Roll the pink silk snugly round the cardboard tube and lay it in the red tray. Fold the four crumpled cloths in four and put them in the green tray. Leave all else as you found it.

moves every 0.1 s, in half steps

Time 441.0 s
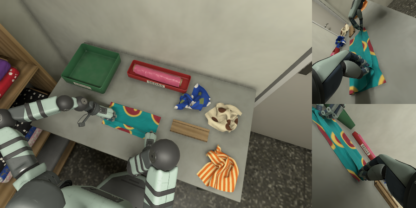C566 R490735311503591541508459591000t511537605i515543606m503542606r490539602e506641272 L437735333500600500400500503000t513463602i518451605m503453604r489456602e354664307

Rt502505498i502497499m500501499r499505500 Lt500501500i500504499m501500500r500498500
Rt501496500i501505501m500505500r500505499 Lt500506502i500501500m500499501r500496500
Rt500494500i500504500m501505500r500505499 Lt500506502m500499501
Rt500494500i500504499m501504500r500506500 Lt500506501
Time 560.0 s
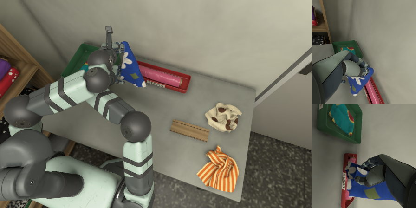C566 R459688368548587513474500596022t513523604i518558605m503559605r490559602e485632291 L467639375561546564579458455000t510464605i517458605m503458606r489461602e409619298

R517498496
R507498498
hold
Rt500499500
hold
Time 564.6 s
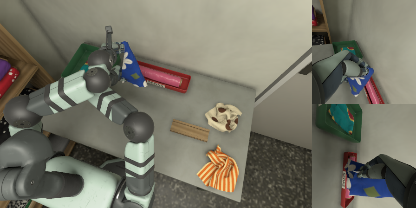C566 R461688368548587513474501596000t512534606i518542605m501542607r490538602e487632291 L467639375561546564579458455000t510464605i517458605m503458606r489461602e409619298

R500498492500494500500 L497500497500506502500
R502494484500486500500 L495500497499512506500
R503490474502478500500 L493500496498520508500
R502490468502472500500 L490502498497524512500
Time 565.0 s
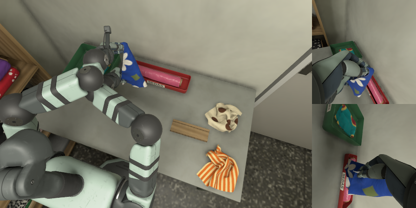C566 R461687366547586518464500593000t512534606i518542605m501542607r490538602e493631288 L466639375565549558576460449000t510464605i517458605m503458606r489461602e404618299

R502490468500470500500 L488504497497528514500
R504490468500472500500 L488504497497528514500
R504490468500472502500 L488504499497528514500
R506488469500470502500 L488504497498528514500
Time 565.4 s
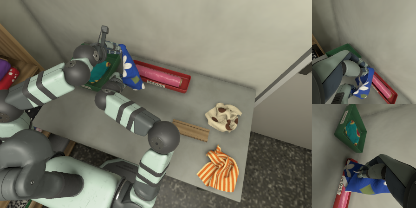C566 R462685358540587530442499581000t511534606i518542605m501542607r490538602e505629282 L464641374571558540566467432000t509464605i517459605m503458606r489461602e396617301

R511488472500472500500 L489504495500526515500
R515486475498476500500 L487506495500526515500
R516486477498478501500 L485506492500526516500
R520486480498478501500 L484508492502526517500
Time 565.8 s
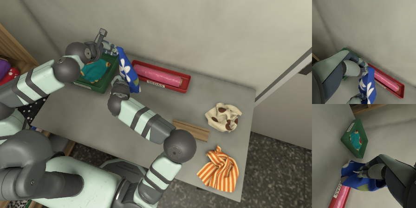C566 R464682354535587536429500570000t511534606i518542605m501542607r490538602e516630277 L461643373570566528556474421000t509464604i517459605m503458606r489461602e389616302

R521484481498480501500 L485508492504524517500
R522484479500480502500 L485508492504524517500
R522484479500478502500 L486508490501526519500
R521484481498478501500 L486508490501526519500
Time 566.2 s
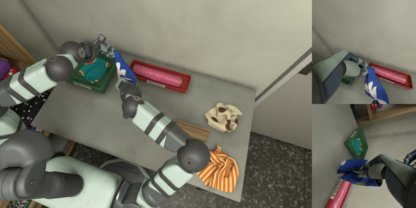C566 R470678349527587540417499556000t511534606i518541605m501542607r490538602e526633271 L458645371564576514540483410000t509464604i517459605m503458606r489461602e384616302

R521484481498480501500 L485510492502524517500
R521484481498480501500 L484510492504524517500
R521484481498478500500 L484508492504526517500
R523482481500478500500 L484508490502526517500
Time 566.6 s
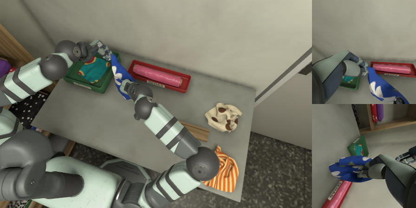C566 R475675346520588543409500541000t511534606i518541605m501542607r490538602e532636265 L454648369555584504524489403000t509464604i517459605m503458606r489461602e380616302

R522482485500482502500 L486508490504524517500
R523480489498482501500 L486510488508522518500e488502505
R525478492498482501500 L485514486510522519500e485506511
R524476494498484500500 L483514487512522519500e482508512
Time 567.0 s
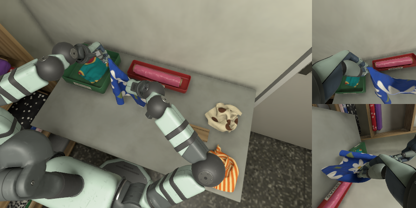C566 R480671344512589544404499529000t511534606i518541605m501542607r490538602e536638262 L451651367543590501507498400000t509464604i517459605m503458606r489461602e377616302

R524476496498484500500 L483514485512522519500e482508512
R524474496498484500500 L483512485512522518500e481508512
R526476496498484501500 L485512486512522518500e482508512
R524476496498482501500 L483514485512522519500e484508514
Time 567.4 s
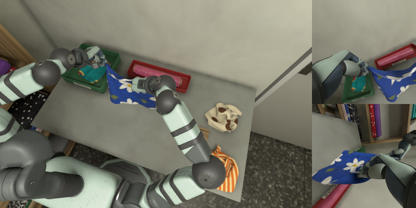C566 R486665343506590544401499516000t511535606i518541605m501542607r490538602e536637260 L447654364530595504490507401000t509464604i517459605m503458606r489461602e372618304

R526476496498484500500 L485514486512522519500e484510514
R524476496496484499500 L485514486512520518500e484510514
R522478495496484499500 L485512486510518517500e486506507
R519480497498486500500 L487510486509518515500
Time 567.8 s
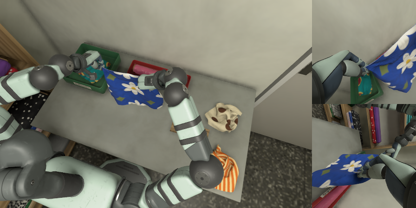C566 R491660342501590543400500503000t511535606i518541605m501542607r490538602e534635261 L444658362517598508473513404000t509464604i517459605m503457606r489461602e368620307

R514486495500490500500 L490506489505514512500
R509490496500494500500 L492504492504508507500
R505494497 L495502495503504503500
hold
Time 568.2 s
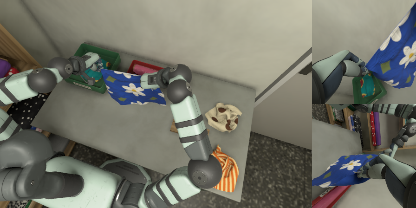C566 R493659342499591542400500499000t511535606i518541605m501542607r490539603e532634261 L443659360514599510467514407000t509463604i517459605m503457606r489461602e366620306

hold
hold
hold
hold
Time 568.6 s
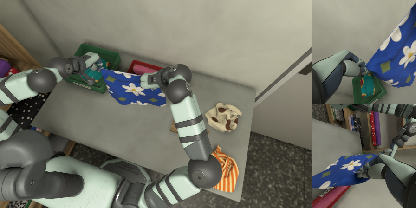C566 R493659342500591542400500500000t511535606i518541605m501542607r490539603e532634261 L443659361514599510467514407000t509463604i517459605m503457606r489461602e366620306

hold
hold
hold
hold
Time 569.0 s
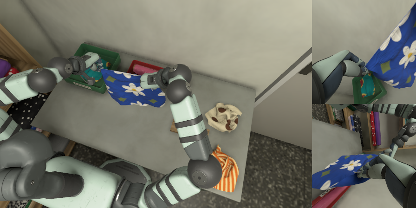C566 R493659342500591542400500500000t511535606i518541605m501542607r490539603e532634261 L443659361514599510467514407000t509463604i517459605m503457606r489461602e366620306

hold
hold
hold
hold
hold
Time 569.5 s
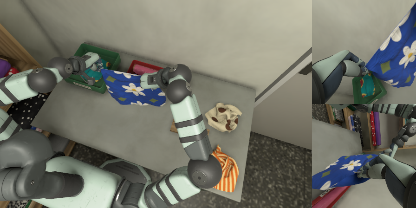C566 R493659342500591542400500500000t511535606i518541605m501542607r490539603e532634261 L443659361514599510467514407000t509463604i517459605m503457606r489461602e366620306

hold
hold
hold
hold
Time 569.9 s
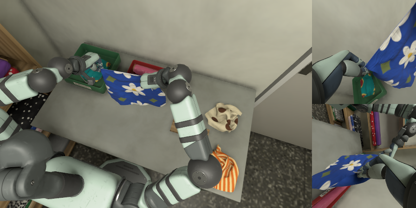C566 R493659342500591542400500500000t511535606i518541605m501542607r490539603e532634261 L443659361514599510467514407000t509463604i517459605m503457606r489461602e366620306

hold
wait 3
R494500490496500501500 L494502492
R488502482489500501500 L491504487
R480504474482502499500 L486506482500500502500
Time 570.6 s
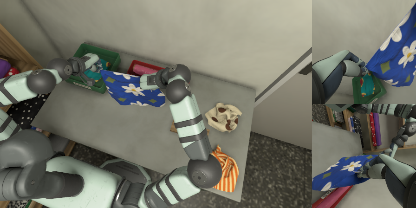C566 R492659340499592539400499500000t511535606i518541605m501542607r490539603e532633261 L442659359514599510467514407000t509463604i517459605m503457606r489461602e365620305

R475506467477502500500 L481506479
R472506464475502500500 L480508474
R474506464475502500500 L482510475500502500500e478510505
R475510467475504500500 L483512477e480514513
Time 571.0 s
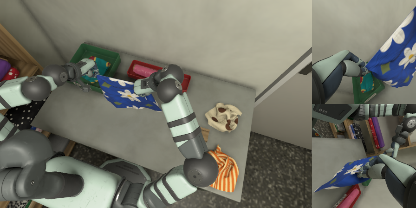C566 R487661333500598521400500502000t511535606i518541605m501542607r490538603e529631262 L438661354513599510467514407000t509463604i517459605m503457606r489461602e361621305

R478516474477502500500 L486516484e482512512
R484526483484502500500 L488524491e486512513
R489536495492500500500 L492534498
R498542510498500501500 L499542510
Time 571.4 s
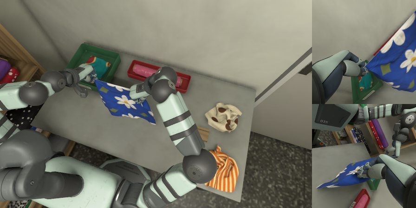C566 R483667329501600508400500503000t511535606i518541605m501542607r490538602e530633264 L435667353513599510466514407000t509463604i517459605m503457606r489461602e357624307

R505544522502500500500 L503546519
R512540534504500501500e508522527 L508540527
R515536539506500500500e503520530 L510534534
R516532543508500500500 L511532536
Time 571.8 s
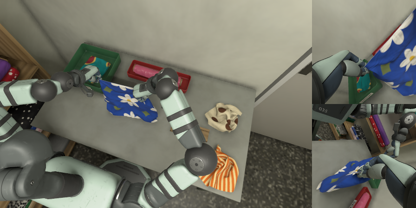C566 R485676336500599511400500503000t511535606i518541605m501542607r490538602e531637269 L437676359513599509466513407000t509463604i517459605m503457606r489461602e359626313

R518530544508500500500 L511530536
R518528544508500500500 L513528538
R517528546509500498500 L514528541
R517528546511502499500 L514528541502500499500
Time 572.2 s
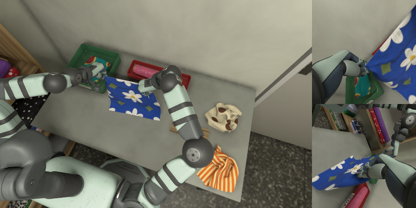C566 R489683347500599517400500503000t511535606i518541605m501542607r490538602e530640275 L440683368513599509466513407000t509463604i517459605m503457606r489461602e363629319

R516530543511504499500 L514528541504500499500
R516530543513504499500 L514528541506500500500
R518528544513504499500 L514528541505500497500
R518528544513504499500 L514528543505500497500
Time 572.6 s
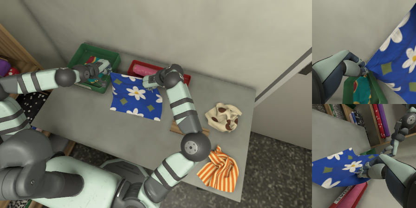C566 R493690358502597525400500506000t511535606i518541605m501542607r490538603e530644279 L444690378514598512466516407000t509463604i517459605m503457606r489461602e367632324

R515528545513504499500 L514528543504500499500
R517530546513504499500 L514530543504500499500
R518530544511502499500 L514530543505500497500
R518530544510502501500 L514530543505500497500
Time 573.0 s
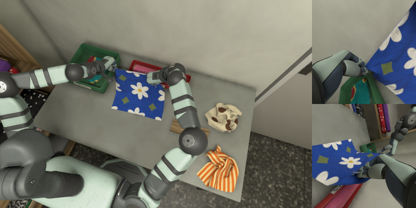C566 R496695367503595532400500508000t511535606i518541605m501542607r490539603e529648284 L447696387514598515467519408000t509463604i517459605m503457606r489461602e372637329

R515530545510504501500 L514530543504500499500
R518530544509504498500 L515530545504500499500
R516528543509504498500 L515530545
R516530543511504499500 L513528545504500499500
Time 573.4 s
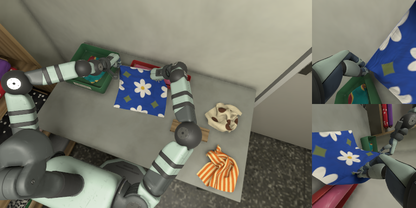C566 R501703380504592539401500510000t511535606i518541605m501542607r489539603e526654291 L451703398515597518467522408000t509463604i517459605m503457606r489461602e378642334

R516530541510504501500 L514528543
R515526539508504500500 L515528539502500499500
R514524535506502500500 L512524534502500499500
R510518525506502500500 L508516527502500499500
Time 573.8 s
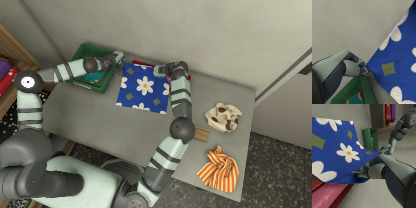C566 R504710389505589544401500512000t511535606i518541605m501542607r489539603e522660297 L455710408516597520467524409000t509463604i517459605m503457606r489461602e383647338

R506510516 L504510517502500499500
R503502505 L500504506
R500500498
R499498496502500500500
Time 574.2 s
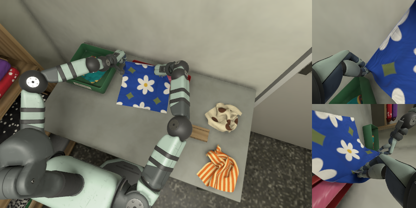C566 R505711392506589546401500513000t511535606i518541605m501542607r489539603e521662298 L455712411516596521467525409000t509464604i517459605m503457606r489461602e385649339

hold
R501498496
hold
L497498495
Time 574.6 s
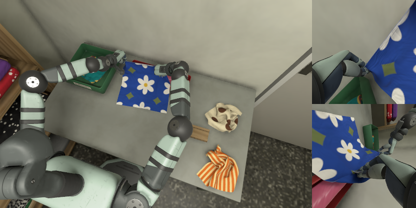C566 R505711392506588546401500513000t511535606i518541605m501542607r489539603e521662298 L455712410516596521467525409000t509464604i517459605m503457606r489461602e385649339

R500496494499498498500 L496498491500498500500
R499496489495496495500 L494496484500498502500
R496494484492494492500 L492494475498496501500
R495492480488492491500 L491494469497494503500
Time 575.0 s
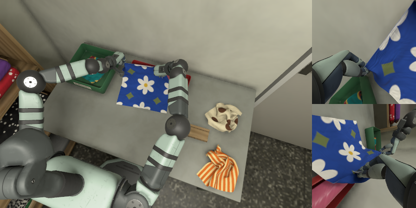C566 R505711390508590543401504510000t511535606i518541605m501542607r489539603e519661299 L454711407515597520469524408000t509464604i517459605m503457606r489461602e384647338

R495492480488490491500e464500520 L490496466497494503500
R495494480488490489500 L490496466497496503500
R493498478488490489500 L490500466497496503500
R494500476488490489500 L492502467497494503500
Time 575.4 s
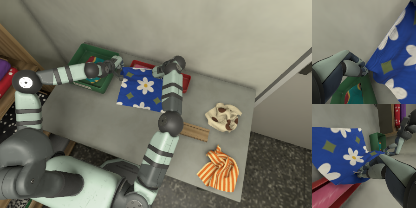C566 R504710386513593535401514500000t511535606i518541605m501542607r490539603e513658301 L452711400511598519472521406000t509464604i517459605m503457606r489461602e383644336

R495504472491490487500 L492504465497494503500
R495508470491490485500 L493506463497496505500
R496510468491490485500 L493508463497496505500e504500499
R495510470491490485500 L493512463497494503500
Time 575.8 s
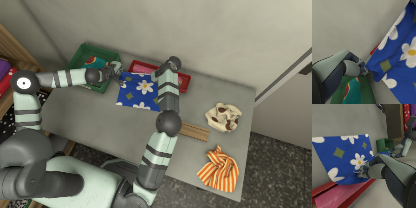C566 R503712379521593530403525491000t511535606i518541605m501542607r490538603e510654300 L450713392507598517475518405000t509464604i517459605m503457606r489461602e384642335

R495510470491492485500 L492514465497494503500
R493510469493492486500 L494510466497496503500
R495508472493492486500 L494508467497496503500
R496506474493492488500 L493508471497496503500
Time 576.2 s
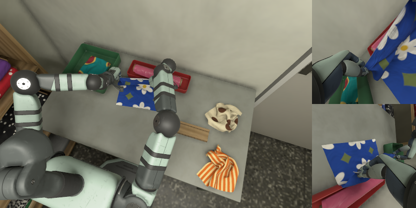C566 R503715374530592526407534484000t511535606i518541605m501542607r490538602e508650299 L449716385504599515479515404000t509463604i517459605m503458606r489461602e385641334

R495504480496494491500 L495506478497496503500
R497504487498496493500 L498504485
R500502492 L499502489
hold
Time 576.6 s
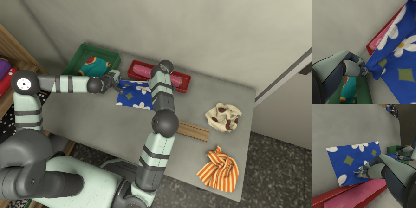C566 R502715371533591525409538481000t511535606i518541605m501542607r490538602e507648298 L448717382503599514480514403000t509463604i517459605m503458606r489461602e386640334

R499498498
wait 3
L500498498
L502498499
R497498497
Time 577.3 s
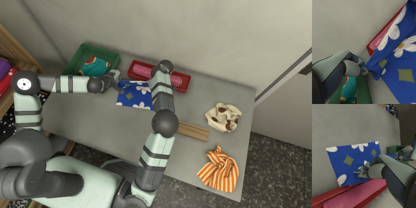C566 R502715372532591525409538481000t511535606i518541605m501542607r490538602e507648298 L448717382503599514480514403000t509463604i517459605m503458606r489461602e386640333

hold
hold
hold
hold
R501500496
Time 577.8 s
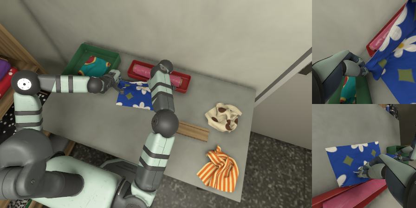C566 R502715371532591525409538481000t511535606i518541605m501542607r490538602e507648298 L448717382503599514480514403000t509463604i517459605m503458606r489461602e386640333

R501500494 L499500496
R500504492498500500500 L500504492
R501506490 L499506489
R501508490499500498500 L499506489501498502500
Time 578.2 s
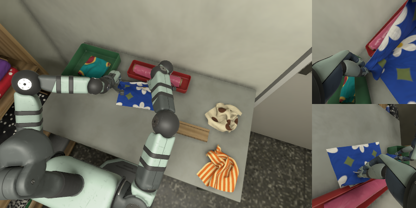C566 R502716370533591524409538480000t511535606i518541605m501542607r490538602e508648298 L448718381503599514480514403000t509463604i517459605m503458606r489461602e386640334

R501506490 L499506489
R501506490499500498500 L499506489
R501506490 L499506489
R501506490499498498500 L499506489500500502500
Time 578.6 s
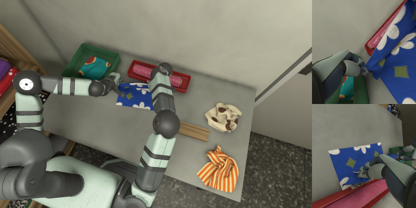C566 R502718369534591523410539480000t511535606i518541605m501542607r490538602e508647297 L448719379502599514481514403000t509463604i517459605m503458606r489461602e388640333

R501506490 L499506489
R501506488499500498500 L499506489
R501506490 L499506489
R501506490499500498500 L498506491
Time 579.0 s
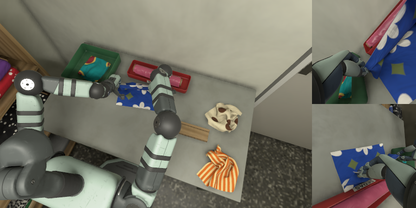C566 R503719367535591523411540479000t511535606i518541605m501542607r490538602e509647297 L448721378501599514480514403000t509464604i517459605m503458606r489461602e388641333

R501506490 L498506491500500502500
R501506490 L499506489
R501506490499500498500 L499506489
R501506490 L499506489502500500500
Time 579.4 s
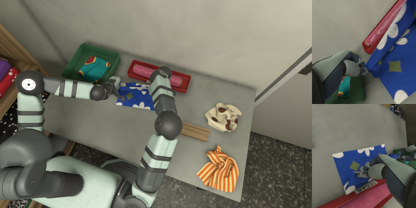C566 R503721365536591522411541479000t511535606i518541605m501542607r490538602e509647296 L448722376500599514480514403000t509464604i517459605m503458606r489461602e389641334

R499506489 L497508489
R499506489498498500500 L497508489
R501506490499498498500 L499506489500500502500
R501506490499500498500 L498506491
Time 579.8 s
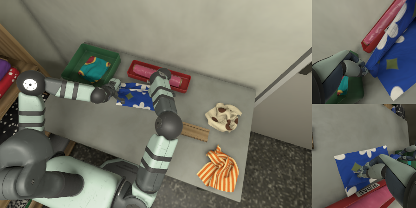C566 R503723364537590521412542477000t511535606i518541605m501542607r490538602e510646296 L447724374500599515480514403000t509464604i517459605m503458606r489461602e391641334

R502506490 L499506489
R501506490499500498500 L499506489
R501506490 L499506489501500502500
R501506490 L497506489
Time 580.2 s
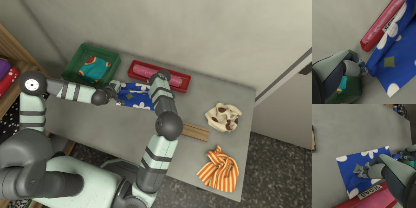C566 R503725362539590520413543477000t511535606i518541605m501542607r490538603e510646296 L447726372498599515480514403000t509464604i517459605m503458606r489461602e392641333

R501506490 L499506489
R501506490499500498500 L499506489
R501506490 L497506489
R501506490 L496506491500500502500
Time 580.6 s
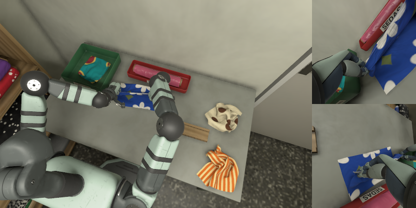C566 R504726360540590520413544476000t511535606i518541605m501542607r490539603e511646295 L447728370498599515480514403000t509463604i517459605m503457606r489461602e393641333

R502506490 L498506491
R502506490500500498500 L499506489
R502506490 L497506489
R502506490 L497506489
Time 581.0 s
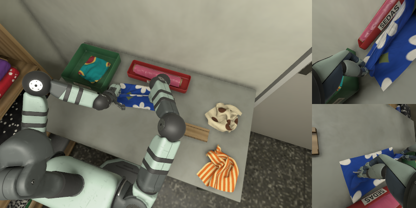C566 R504728358541589520414545476000t511535606i518541605m501542607r489539603e512646294 L447729368497599515480514403000t509463604i517459605m503457606r489461602e395642333

R498498500 L498498500
R500494502
hold
hold
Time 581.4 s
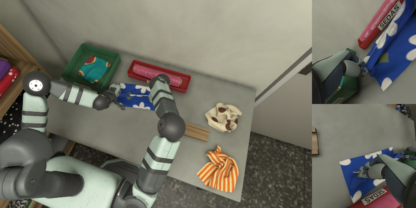C566 R504728358541589520414545476000t511535606i518541605m501542607r489539603e512645294 L447729368497599515480514403000t509463604i517459605m503457606r489461602e395642333

hold
hold
hold
hold
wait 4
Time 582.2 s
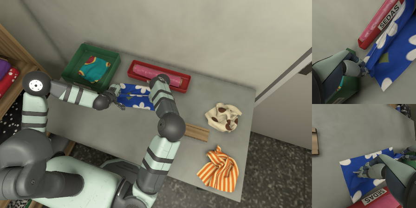C566 R504728358541589520414545476000t511535606i518541605m501542607r489539603e512645294 L447729368497599515480514403000t509464604i517459605m503458606r489461602e395642333

hold
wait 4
R500502494502498500500 L498502493504500499500
R497504489506496500500 L499504487509500498500
R496508484511496499500 L499508481513500497500
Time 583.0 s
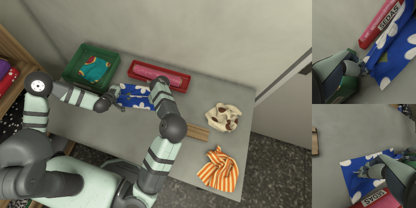C566 R503729357541588523414546476000t511535606i518541605m501542607r490539603e513645293 L447730367498598519480518404000t509464604i517459605m503458606r489461602e396642333

R493510480515494498500 L497510479517500496500e543498486
R493512478515494498500 L498512477519500497500e562492475
R493512478515494498500 L498510475520500495500e572494467
R494512476515492498500 L498512475518500494500e578498460
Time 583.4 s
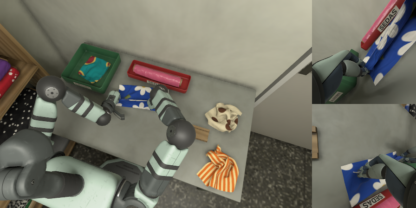C566 R502731353541584535417551478000t511535606i518541605m501542607r490538602e519643288 L446733363501594533481533407000t509464604i517459605m503458606r489461602e409640328

R494512476513492497500 L498512477517500496500e579502458
R494508482511494499500 L497506481513500497500e563508463
R497504489506496500500 L497504487509500498500e542504474
L498502493e519504488
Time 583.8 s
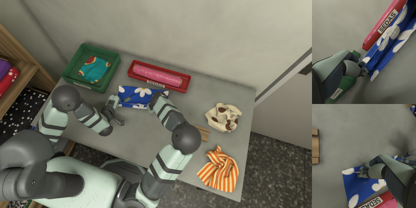C566 R502733350541581542418553478000t511535606i518541605m501542607r490538602e523642285 L446734360503591541481541411000t509464604i517459605m503458606r489461602e423641319

Le504502499
hold
hold
R499498498502500500500
